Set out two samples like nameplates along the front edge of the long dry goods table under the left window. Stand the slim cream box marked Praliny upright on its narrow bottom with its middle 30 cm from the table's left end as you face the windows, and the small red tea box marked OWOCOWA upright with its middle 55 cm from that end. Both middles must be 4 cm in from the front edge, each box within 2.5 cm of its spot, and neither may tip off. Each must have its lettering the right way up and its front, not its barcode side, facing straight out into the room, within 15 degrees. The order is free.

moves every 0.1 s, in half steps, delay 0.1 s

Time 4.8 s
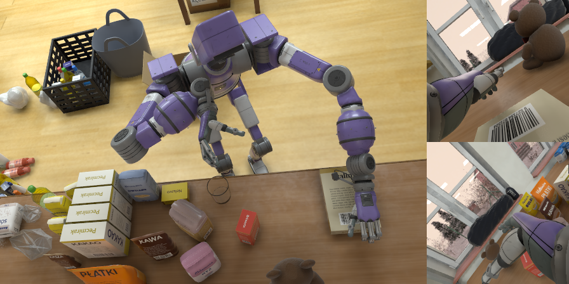C556 R464733394574516435433509426096t515488623i521606624m504606625r487607622e383738409 L559815350499587450500550587000t564404579i523419605m505415611r487421606e555758463

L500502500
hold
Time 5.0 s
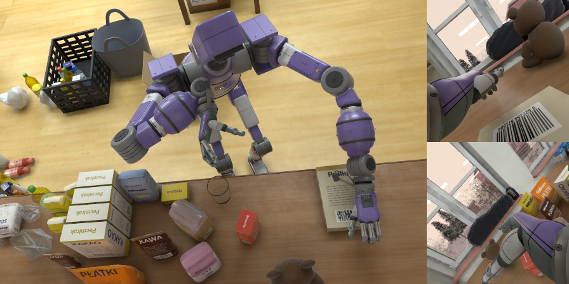C556 R464733394574516435433509426096t515488623i521606624m504606625r487607622e383738409 L559815350499587451500549587000t564404579i523419605m505415611r487421606e554757462

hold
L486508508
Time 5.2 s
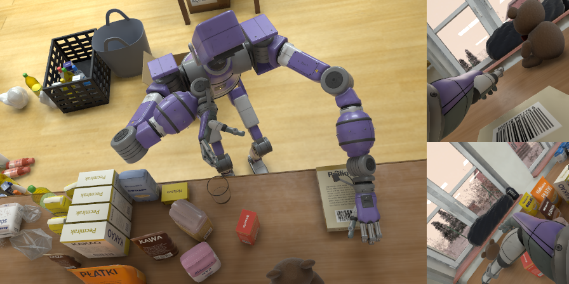C556 R464733394574516435433509426096t515488623i521606624m504606625r487607622e383738409 L559816350499588452500548588000t564404579i523419605m505415611r487421606e554757462

L477504519
L472498532
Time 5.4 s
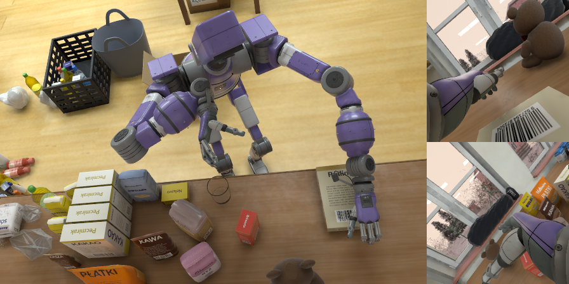C556 R464733394574516435433509426096t515488623i521606624m504606625r487607622e383738409 L558816351499588452500548588000t564404579i523419605m505415611r487421606e555759463

L464492537500498500500
L467492532
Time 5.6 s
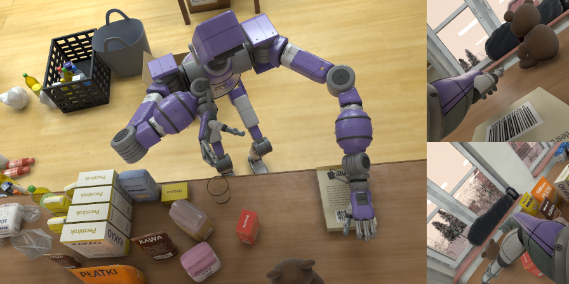C556 R464733394574516435433509426096t515488623i521606624m504606625r487607622e383738409 L555816354499588452500548588000t564404579i523419605m505415611r487421606e559765469

L474492524498498499500
L485496514
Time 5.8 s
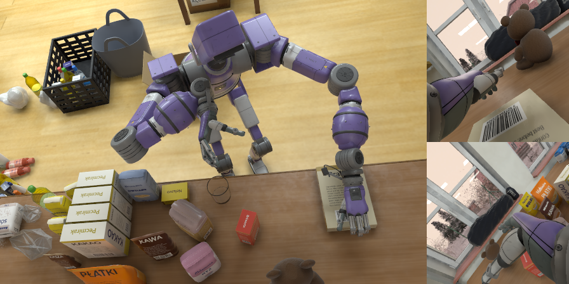C556 R464733394574516435433509426096t515488623i521606624m504606625r487607622e383738409 L552815357500588452499548588000t564404579i523419605m505415611r487421606e562769474

hold
hold
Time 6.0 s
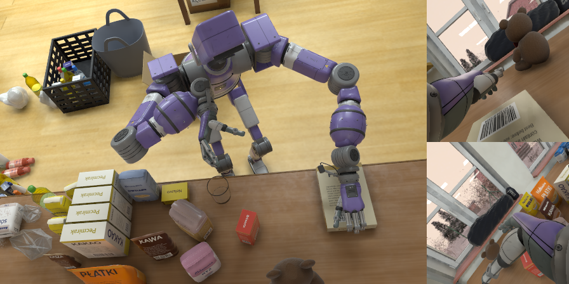C556 R464733394574516435433509426096t515488623i521606624m504606625r487607622e383738409 L550815359501587451499549587000t564404579i523419605m505415611r487421606e563771476

L499512497
L499524495502500501500
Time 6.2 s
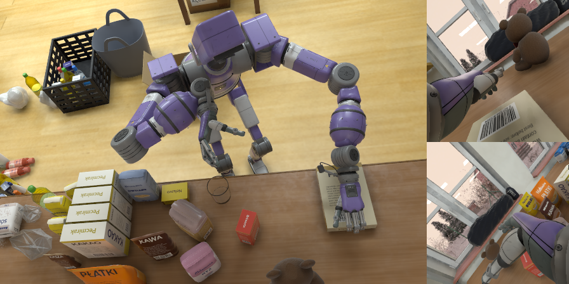C556 R464733394574516435433509426096t515488623i521606624m504606625r487607622e383738409 L550815359501587451499549587000t564404579i523419605m505415611r487421606e563771476

L500538493503500502500
L498546492504500500500
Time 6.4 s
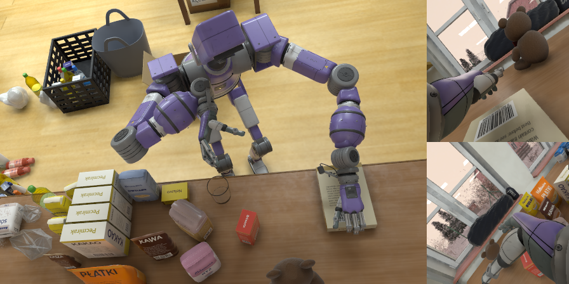C556 R464733394574516435433509426096t515488623i521606624m504606625r487607622e383738409 L550817359501588452499548588000t564404579i523419605m505415611r487421606e562772475

L498544499
L499536506503500499500
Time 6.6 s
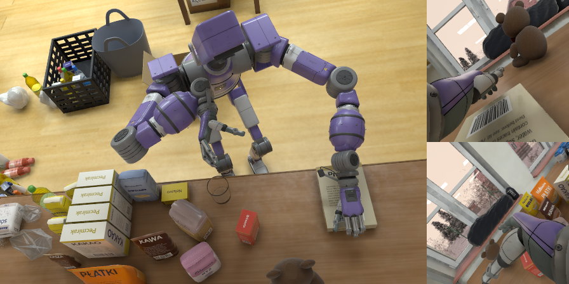C556 R464733394574516435433509426096t515488623i521606624m504606625r487607622e383738409 L550822358500588453499547588000t564404579i523419605m505415611r487421606e560774474

L501520519
L501510531
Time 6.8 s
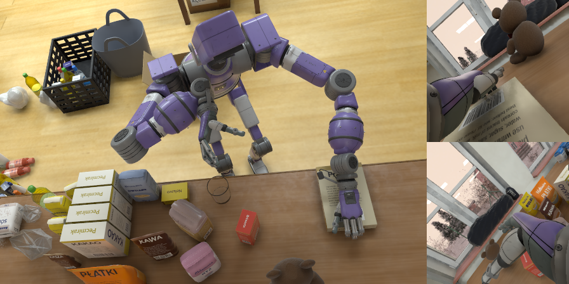C556 R464733394574516435433509426096t515488623i521606624m504606625r487607622e383738409 L549826359501589454499546589000t564404579i523419605m505415611r487421606e560776474

L501502547
L501500558
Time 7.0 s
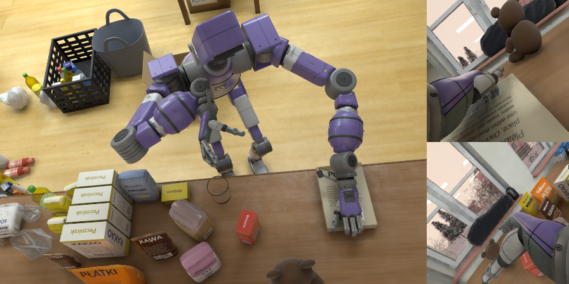C556 R464733394574516435433509426096t515488623i521606624m504606625r487607622e383738409 L549827362501589454499546589000t564404579i523419605m505415611r487421606e561778477

L498500566
L498500566r500502499
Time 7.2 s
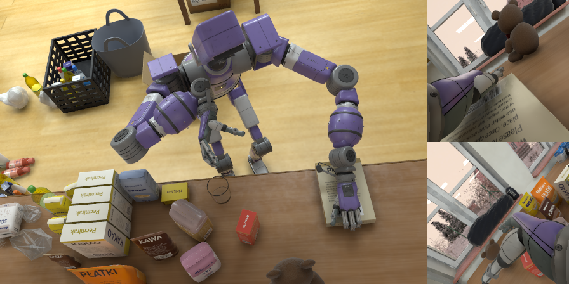C556 R464733394574516435433509426096t515488623i521606624m504606625r487607622e383738409 L549827368501589454499546589000t564404579i523419605m505415611r487421606e564779483

L499500550i500501499
L500500532
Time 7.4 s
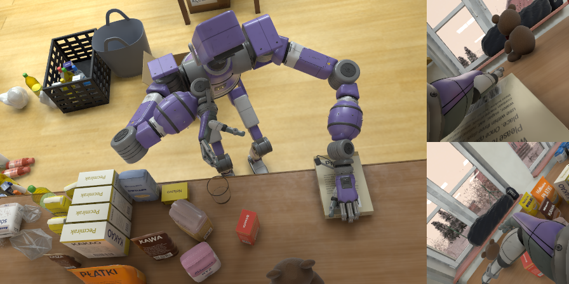C556 R464733394574516435433509426096t515488623i521606624m504606625r487607622e383738409 L549827375501589454499546589000t564404579i523419605m505415611r487421606e566780490

L499500518
Lr500501500
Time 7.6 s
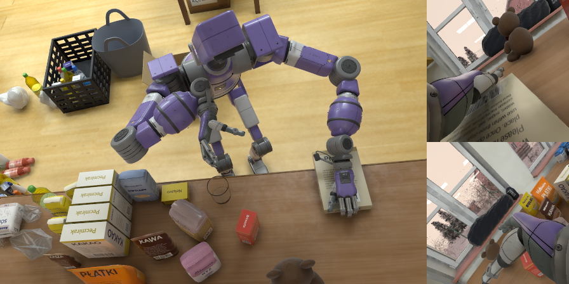C556 R464733394574516435433509426096t515488623i521606624m504606625r487607622e383738409 L549827379501589454499546589000t564404579i523420605m505415611r487422605e567780493

L500500500
hold
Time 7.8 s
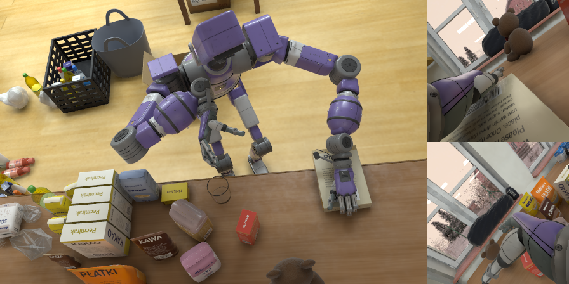C556 R464733394574516435433509426096t515488623i521606624m504606625r487607622e383738409 L549827379501589454499546589000t564404579i523420604m505415611r487422605e568780494

Li500500501
L499492497496498500500
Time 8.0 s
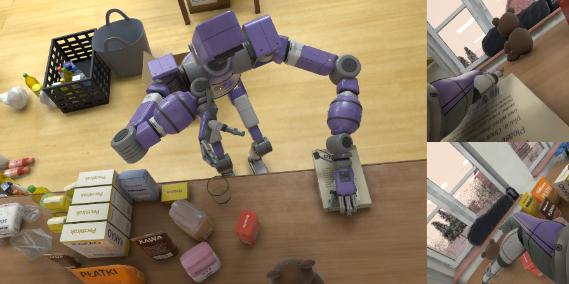C556 R464733394574516435433509426096t515488623i521606624m504606625r487607622e383738409 L549827379501589454499546589000t564404579i523420604m505415611r487422606e568780494

L499482495490496497500r500499500
L498468492482494494500
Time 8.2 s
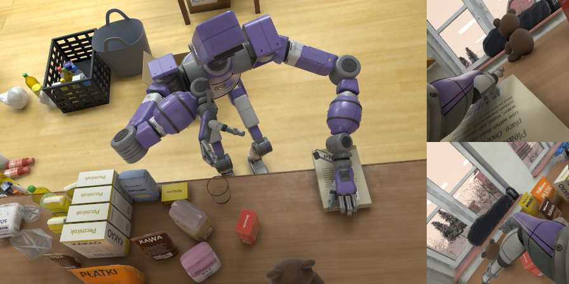C556 R464733394574516435433509426096t515488623i521606624m504606625r487607622e383738409 L549826379501588453498548588000t564404579i523420605m505415611r487422606e568780494

L498458496474492494500
L494458522470490492500
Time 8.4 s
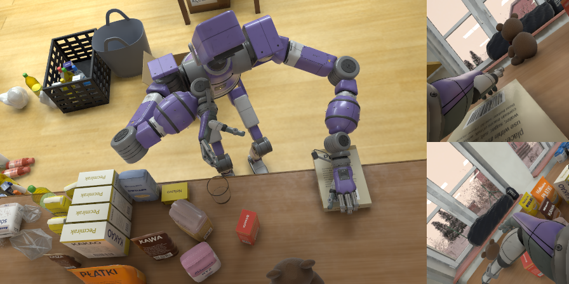C556 R464733394574516435433509426096t515488623i521606624m504606625r487607622e383738409 L549822378505584446497554584000t564404579i523420605m505415611r487422605e567783495

L491462551468488491500
L487464578464488491500
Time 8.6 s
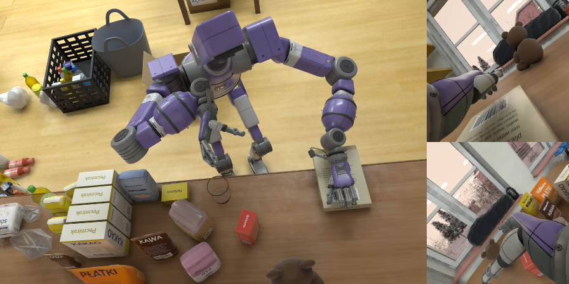C556 R464733394574516435433509426096t515488623i521606624m504606625r487607622e383738409 L548817381509578438496563578000t564404579i523420605m505415611r487421605e566788499

L485470593464488491500e483544601
L483480597464488491500e476540602
